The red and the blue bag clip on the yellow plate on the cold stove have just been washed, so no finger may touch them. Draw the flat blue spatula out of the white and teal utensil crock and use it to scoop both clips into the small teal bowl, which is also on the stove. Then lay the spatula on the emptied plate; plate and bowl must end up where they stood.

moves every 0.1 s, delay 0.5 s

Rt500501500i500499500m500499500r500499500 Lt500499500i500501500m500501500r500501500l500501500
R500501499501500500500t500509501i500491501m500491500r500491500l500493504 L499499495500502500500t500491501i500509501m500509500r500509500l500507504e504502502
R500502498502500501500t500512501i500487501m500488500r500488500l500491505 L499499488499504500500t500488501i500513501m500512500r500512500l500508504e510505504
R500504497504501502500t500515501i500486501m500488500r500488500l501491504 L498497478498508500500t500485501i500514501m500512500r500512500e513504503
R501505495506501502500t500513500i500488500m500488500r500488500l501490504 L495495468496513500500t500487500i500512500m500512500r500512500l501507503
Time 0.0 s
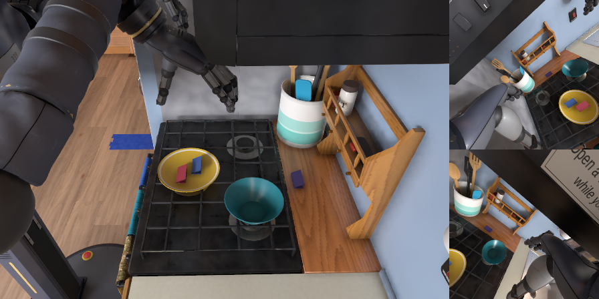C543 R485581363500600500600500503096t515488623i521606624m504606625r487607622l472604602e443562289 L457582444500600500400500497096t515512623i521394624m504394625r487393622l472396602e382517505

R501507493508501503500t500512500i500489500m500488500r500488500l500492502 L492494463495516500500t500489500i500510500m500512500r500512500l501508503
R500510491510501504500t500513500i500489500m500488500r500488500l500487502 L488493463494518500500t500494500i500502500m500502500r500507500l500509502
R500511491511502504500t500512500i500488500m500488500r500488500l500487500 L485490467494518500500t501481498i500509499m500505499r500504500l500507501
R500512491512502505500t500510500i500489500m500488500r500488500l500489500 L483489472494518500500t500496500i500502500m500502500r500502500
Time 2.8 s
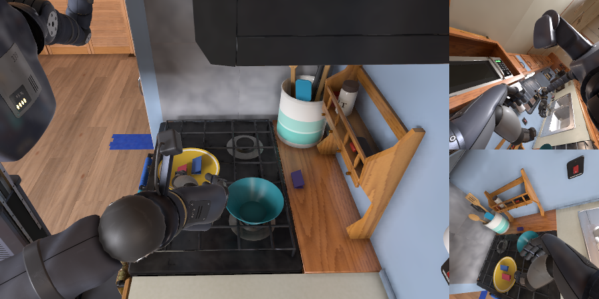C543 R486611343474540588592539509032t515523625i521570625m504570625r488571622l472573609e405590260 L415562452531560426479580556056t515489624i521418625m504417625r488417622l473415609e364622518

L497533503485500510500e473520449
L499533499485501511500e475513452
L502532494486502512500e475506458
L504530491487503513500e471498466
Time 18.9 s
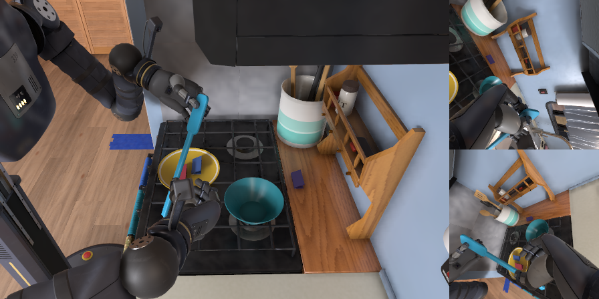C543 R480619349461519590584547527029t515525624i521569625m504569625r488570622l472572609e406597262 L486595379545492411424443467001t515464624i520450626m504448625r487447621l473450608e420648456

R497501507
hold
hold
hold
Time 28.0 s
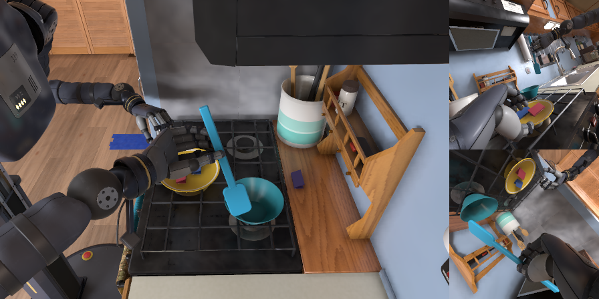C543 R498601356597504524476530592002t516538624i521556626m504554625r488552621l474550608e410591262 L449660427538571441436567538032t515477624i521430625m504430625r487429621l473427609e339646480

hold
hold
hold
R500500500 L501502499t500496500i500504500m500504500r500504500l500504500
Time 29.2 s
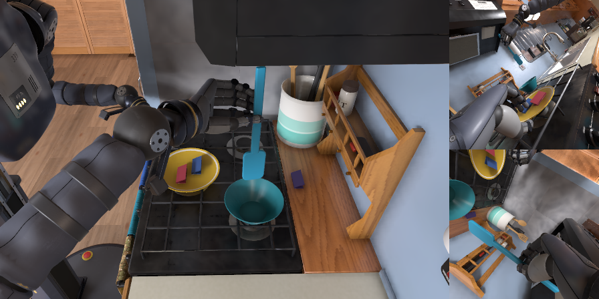C543 R511589362595521521475515596002t515538624i520556626m504554625r488552621l473550609e424590269 L453666428546577456444564553023t515473624i521434625m504434625r487434621l473432609e343648480

L507503493i500496501m500498501
L505502495
L503501497
hold
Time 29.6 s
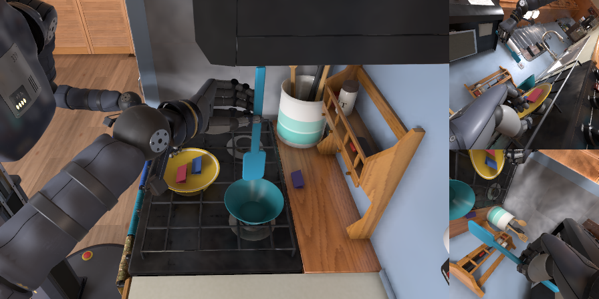C543 R511589362595521521475515596002t515538624i520556626m504554625r488552621l473550609e424590269 L456670425546577456444564553011t516463622i521439624m504437625r487434621l473432609e346650478

hold
L500500500
hold
Lt500495500i500504500m500505500r500504500l500504500
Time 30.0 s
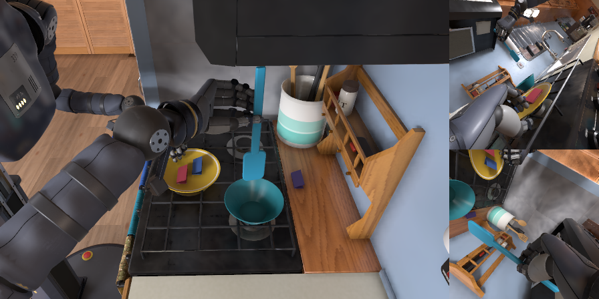C543 R511589362595521521475515596002t515538625i520556626m504554625r488552621l473550609e424590269 L459671422546577456444564553022t515471625i521435625m504434625r487434621l473432609e348651476

Lt500494500i500505500r500505500l500505500
Lt500494500i500505500m500506500r500505500l500505500
Lt500495500i500505500m500506500r500505500l500505500
Lt500495500i500505500m500506500r500505500l500505500
Lt500500499i500506500m500506500r500505500l500505500
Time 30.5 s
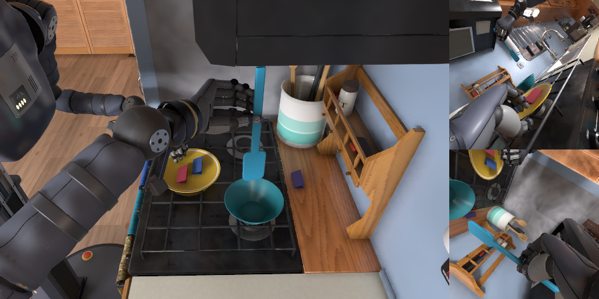C543 R511589362595521521475515596002t515538625i520556626m504554625r488552621l473550609e424590269 L459671422546577456444564553020t515471625i521435625m504435626r487435621l473433609e348652476

Lt500500499i500506499m500501499r500503500l500506500
Li500505500r500500499l500506500
Lt501484495i499506497m500505497r500502499l500505500
Lt503470488i499512494m500509496r501503499
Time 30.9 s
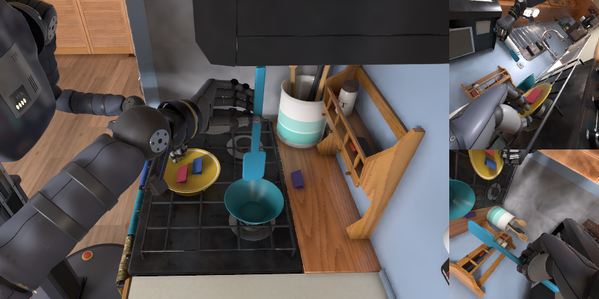C543 R511589362595521521475515596002t515538625i520556626m504554625r488552621l473550609e424590269 L459671422546577456444564553007t515465625i521442626m504443626r487441622l472440609e348652476

Ri499475488l499500500 Lt504467485i499515492m501510496l501502499
Lt504466483i499518491m501511495r501505498l501504499
Lt504466483i498519491
Rt499534483i498478489m501492496
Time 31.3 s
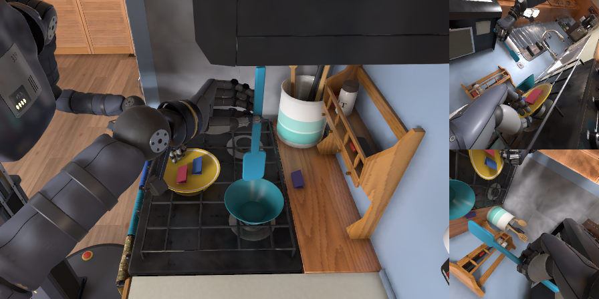C543 R511589362595521521475515596002t515538625i520556626m504554625r488552621l473550609e424590269 L459671422547577456444564553005t515465624i521446626m504444625r487443621l472447610e348651476

L500503501t504467483l502504499
hold
L500502501500500500500
L500501501499501498500
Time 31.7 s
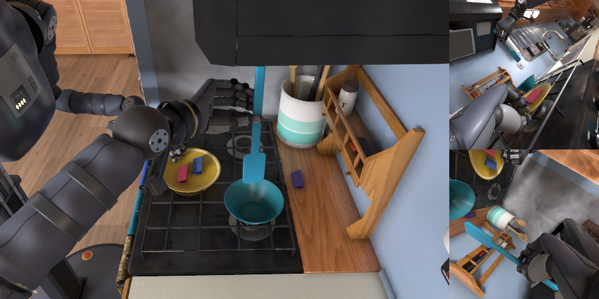C543 R511589362595521521475515596002t515537625i522554625m504554625r488552621l472551609e424590269 L459671422547576455445565553000t516461623i516447624m504445625r488443621l472447610e348651476

L500500501498502496500
Rm500493497l501499500 L500497501498503494500
L499495501497504491500
L499494501496504489500t502469484i503520491m501511495l500501499
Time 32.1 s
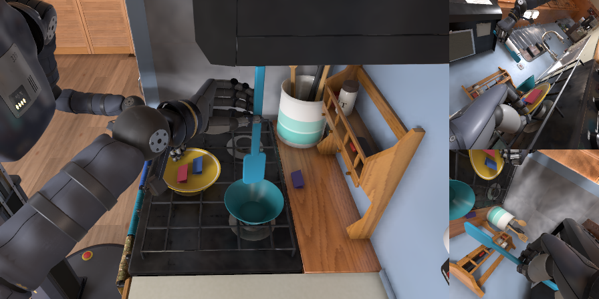C543 R511589362595521521475515596002t515537625i521554625m505554625r488552621l472551609e424590269 L459671422548575455447566553000t515461623i516446624m504445625r488444621l472448610e348651477

L500493501496504489500
L500493501496505489500
L500492501496505488500
L500491501496504488500t498478489i500517492m501509494r500501500l501499500
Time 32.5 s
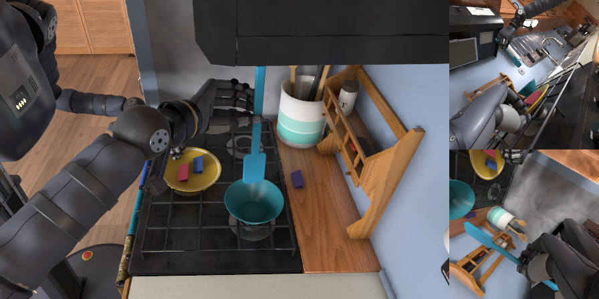C543 R511589362595521521475515596002t515537625i521554625m504554625r488552621l473550609e424590269 L459669422553569450456573553000t516459623i516446625m504446625r488446620l473450609e348651476

L500489500496504489500t497482492i500515493m501509495
L501487500496504490500
L503483500497502492500t496478490r500505498
L505479499498501494500t497475488i497517493m500511494
